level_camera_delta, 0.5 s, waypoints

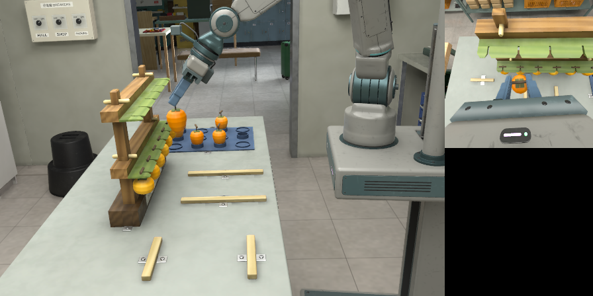R -134 278 1076, -60 80 -3, -5 -1 100, 30. Base. Camera 581, -2 36 93, 100 5 0

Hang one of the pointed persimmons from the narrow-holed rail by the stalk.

R450498422499510500499 B500500500
